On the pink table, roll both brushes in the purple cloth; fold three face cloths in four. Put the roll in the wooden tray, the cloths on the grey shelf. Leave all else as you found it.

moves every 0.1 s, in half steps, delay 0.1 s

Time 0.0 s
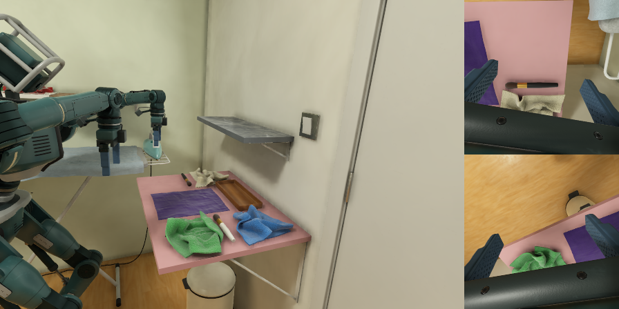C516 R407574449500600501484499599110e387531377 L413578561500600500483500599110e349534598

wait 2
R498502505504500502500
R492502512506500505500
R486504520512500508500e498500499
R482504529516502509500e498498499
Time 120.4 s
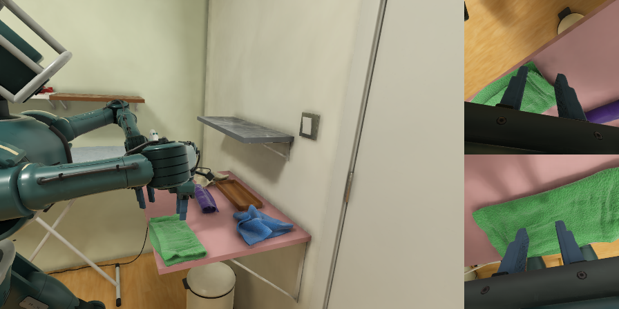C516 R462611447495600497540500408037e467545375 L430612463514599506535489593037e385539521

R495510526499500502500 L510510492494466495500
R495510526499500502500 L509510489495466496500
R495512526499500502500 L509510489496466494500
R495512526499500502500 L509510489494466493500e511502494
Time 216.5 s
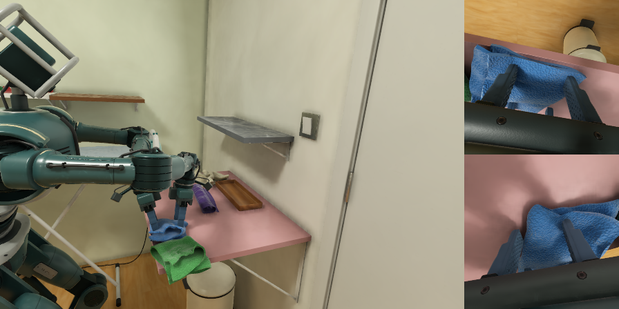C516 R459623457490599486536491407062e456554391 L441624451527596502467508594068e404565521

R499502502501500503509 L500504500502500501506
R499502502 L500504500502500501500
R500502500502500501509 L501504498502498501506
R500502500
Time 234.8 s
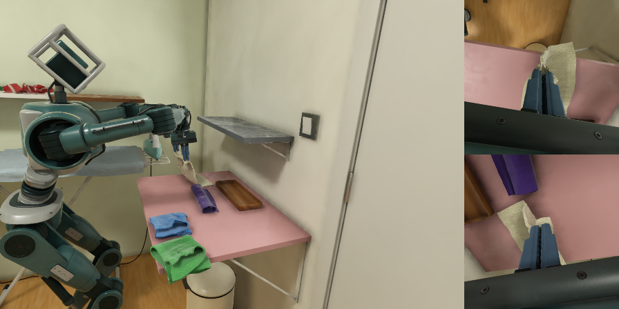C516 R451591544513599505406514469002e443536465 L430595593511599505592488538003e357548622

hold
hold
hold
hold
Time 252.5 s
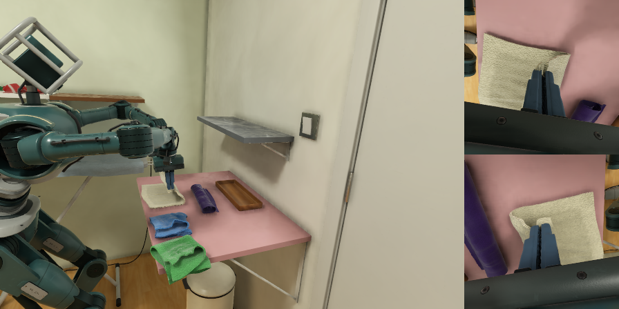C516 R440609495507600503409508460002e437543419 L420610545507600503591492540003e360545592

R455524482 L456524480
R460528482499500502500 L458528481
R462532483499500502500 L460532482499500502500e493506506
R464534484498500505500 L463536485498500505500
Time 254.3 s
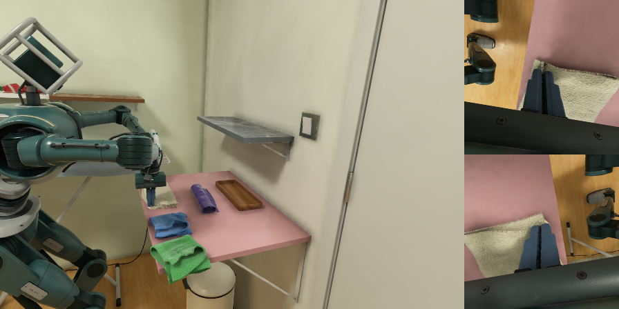C516 R425624489500600500408500460002e437551417 L404625538501600500592499540003e358551594

R494502495500500500521 L493504497499500502520
R491502496 L491502496
R491500496500500500515 L491502496500500500515
R493500497 L493502497
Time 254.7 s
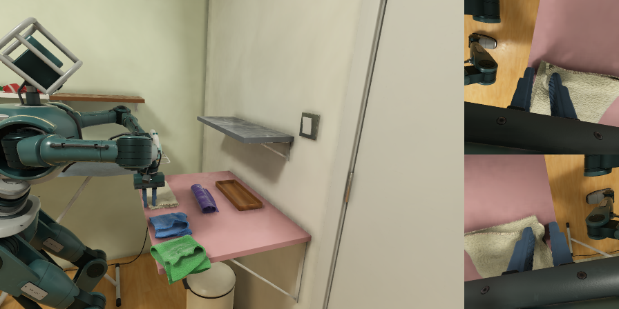C516 R424624488500600500408500460027e437551416 L402625537500600500592500540027e358552595

R493502497 L493502497
R495502498
hold
hold
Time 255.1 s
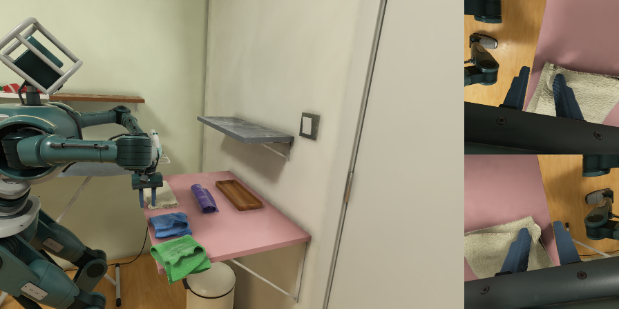C516 R423624487501600500408501460032e437551416 L401625537500600500592500540032e357552595

R498484499 L496484500
R496468500499498502503 L494468499500498500503
R499462502499488502500e497474501 L496464498501490498500
R506468505499476502505 L500468496500480496500
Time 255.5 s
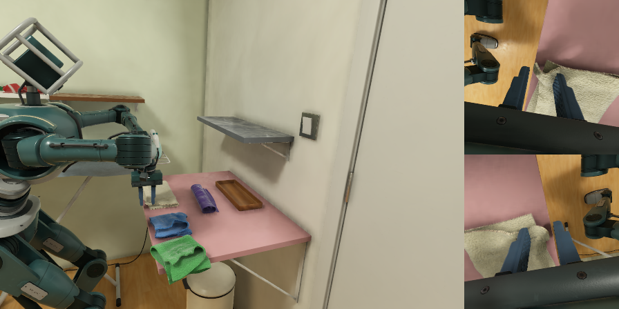C516 R422620487500600500409500459035e437548416 L400621537500600500591500541035e356549595

R516474514501468503500 L502474495501472494500
R523478521501466503504 L503478493501470494506
R532480527499464502500 L504480491501468494500e505484494
R539484531499464502500 L505484489501468494503e508484493
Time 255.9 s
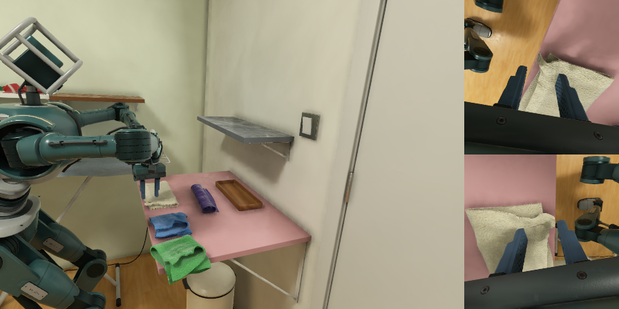C516 R426614491498600500421498439041e437546418 L401615535505600501580496559041e356546595

R541486536501464503500 L506488487501468494500e511488490
R540490538501464503506 L508488486501468494503
R535492535499464502500 L509490484499470493500
R533492534499464502503 L507492484499470493503
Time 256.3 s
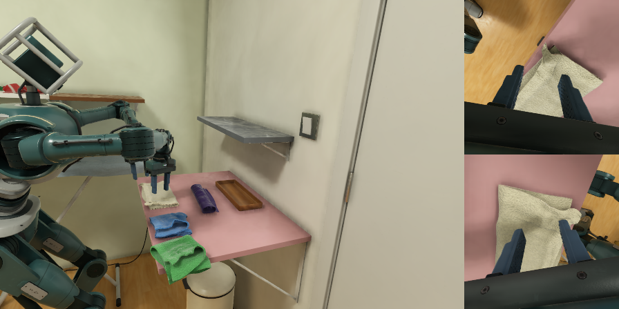C516 R434611498496600499441497420047e437546426 L402612532509600503564492577047e359544593

R525496531499464502500 L507496484501468494500
R515498529502466501500 L509498484501468494500
R506500525501466503500 L509500484498468495500
R501500522503466503504 L509500484494466493504
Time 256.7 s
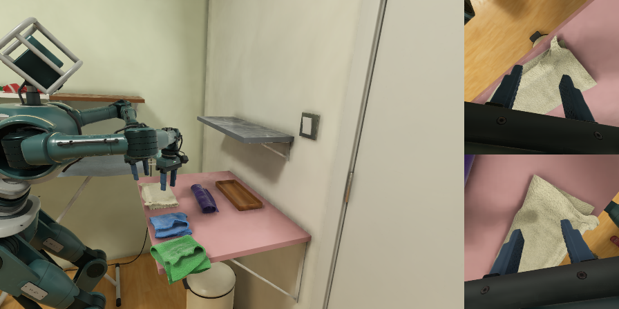C516 R439610505495600498464496407050e437548432 L404611529513599506543489590050e362544590

R499504522502468505500e498504519 L511502485494466493500
R496504523502468505500e497504525 L513504482494464493500
R496506524500470504500e497508527 L515506481494464493500
R493508525500470504504e496510529 L517508481495466491505
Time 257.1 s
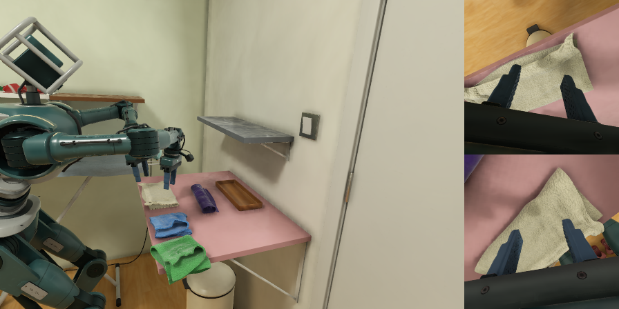C516 R439611510492600497488496401054e437549438 L407612525516598506518491598054e366545588

R493510525502468505500e495506531 L517510481495466491500
R493512525502468505500e493510525 L519512482496466494500e522504481
R493514525503468503500 L522512481496464494500e522500479
R491516525503468503505 L520514480494464493504
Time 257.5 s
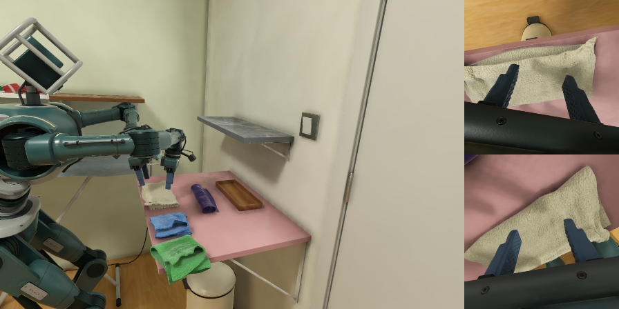C516 R437613515489599496512497401058e436552444 L411614521520598508491494599059e370545583

R489518528502468505500 L521518479494466493500
R489518528500470504500 L522518481494468493500
R490516522501476503500 L518516484496472494500
R493512515501482503500 L512512488497480497500
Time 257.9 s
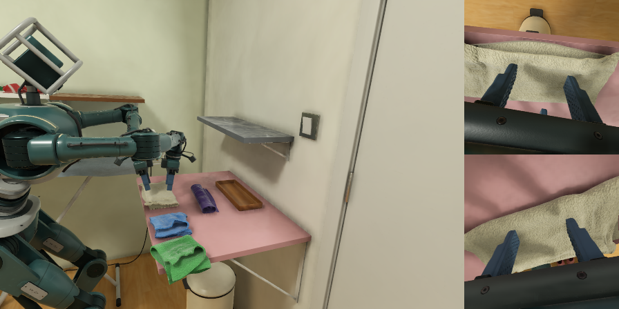C516 R435617521486599494534499406063e434555451 L415618517523597509466499594063e375549579

R497506507 L508506493499490497500
hold
hold
hold
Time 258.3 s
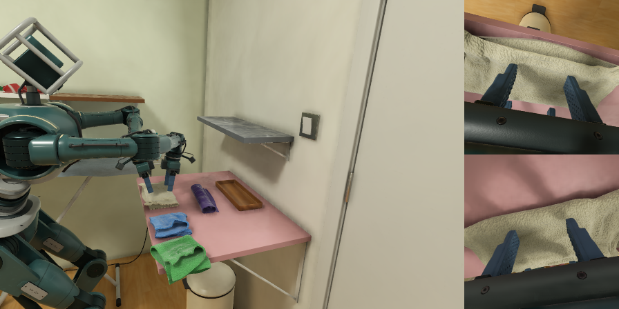C516 R434618523486599494540500408063e433556452 L417619516524597511460500592063e376550578

R500506500 L500506500
R498512499 L500512500
R498516499 L498518499
R498518499 L498520499
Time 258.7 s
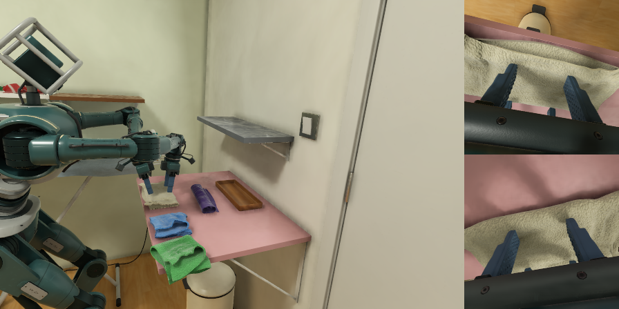C516 R434620522486599494540500408063e433557452 L417621516524597510460500592063e376551577

R498518499 L500518500
R498516499 L500514500
R500512500 L500512500
R500510500 L500510500
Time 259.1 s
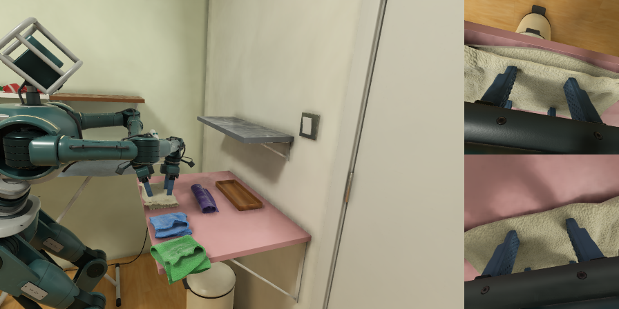C516 R434623522486599494540500408063e433559452 L416625516524597511460500592063e376553577

R500508500 L500508500
R500508500
L500506500
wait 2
R500506500500500500494 L500506500499500502494
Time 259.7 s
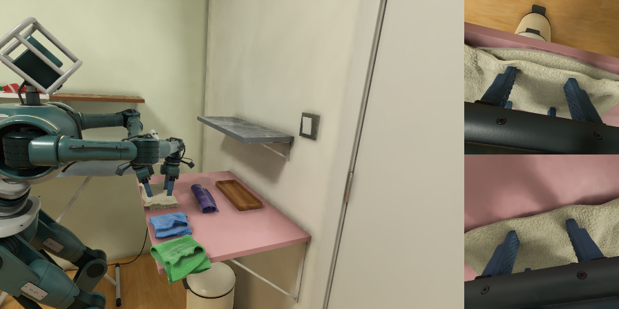C516 R434624522486599494540500408063e433559452 L416625516524596511460500592063e376553577

hold
hold
L500506500500500500500
hold
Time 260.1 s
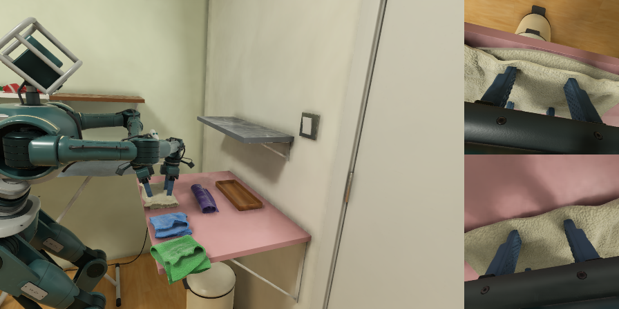C516 R434624523486599494540500408057e433559452 L417625516524597511460500592059e376553577

hold
hold
hold
R500506500499500502493 L500506500500500500493
hold
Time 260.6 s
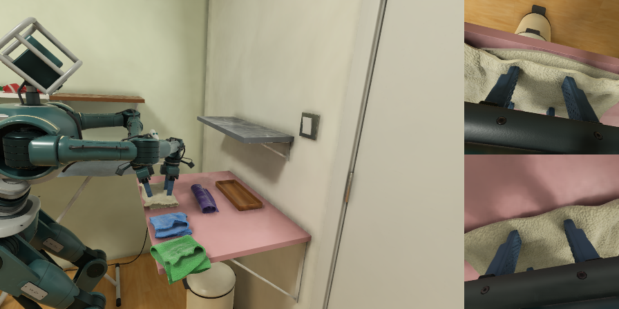C516 R434624523486599494540500408054e433559452 L417625516524596511460500592051e376553577

hold
hold
R501506498500500500494 L499506502499500502494
hold
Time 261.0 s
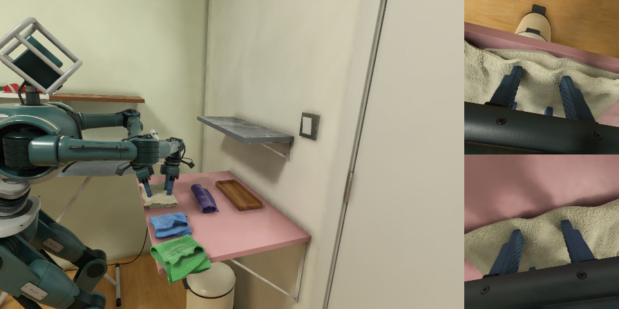C516 R434624523486599494540500408045e433559452 L416625516524596511460500592045e376553577

hold
hold
R500506500498500499493 L500506500500500500493
hold
hold
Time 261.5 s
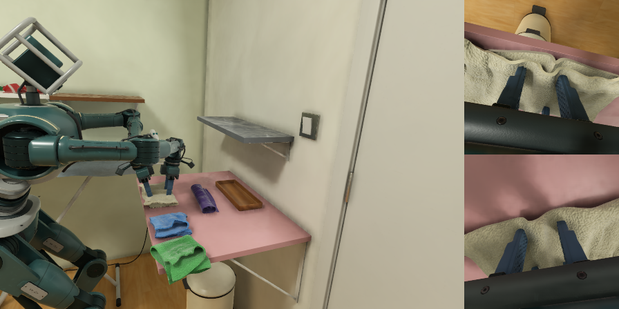C516 R434624523486599494540500408038e433559452 L416625516524596510460500592038e376553577

hold
R501506498499500502493 L499506502499500502493
hold
hold
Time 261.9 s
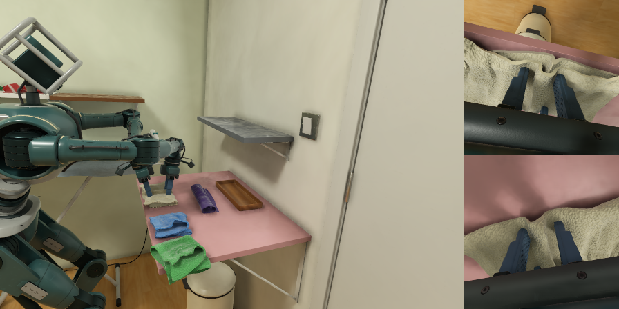C516 R434624523486599494540500408031e433559452 L416625516524597510460500592032e376553577

hold
R500506500500500500494 L500506500500500500494
hold
R501506498
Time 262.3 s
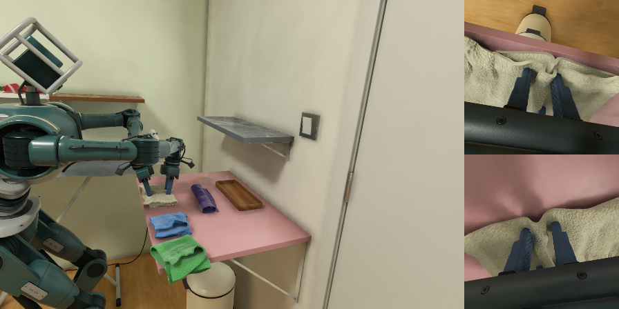C516 R434624523486599494540500408026e433559452 L416625516524596510460500592026e376553577

hold
R501506498498500499492 L500506500502500501493
hold
hold
hold
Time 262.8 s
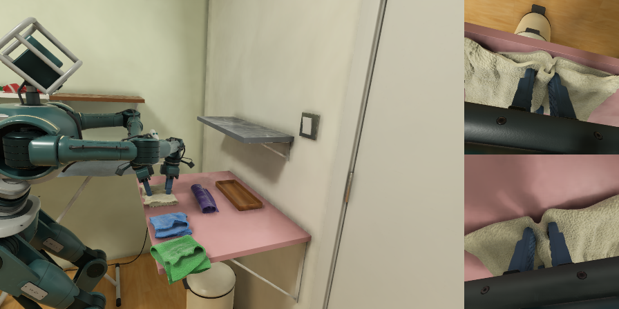C516 R434624523486599494540500408019e433559452 L416625516524596511460500591020e377553577

R501506498500500500493 L500504500499500502492
hold
L500506500
hold
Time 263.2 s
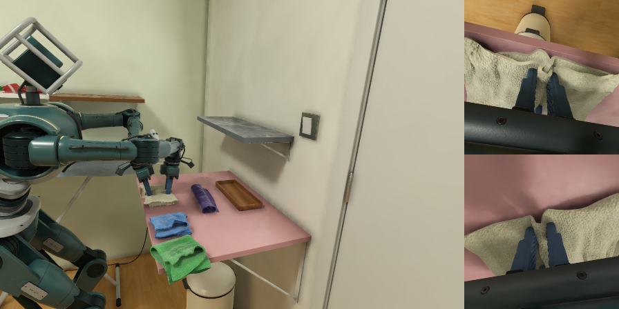C516 R434624522486599494540500408014e433559452 L417625516524597511460500591015e376553577

R502506501499500502493 L500506500500502500493
hold
hold
hold
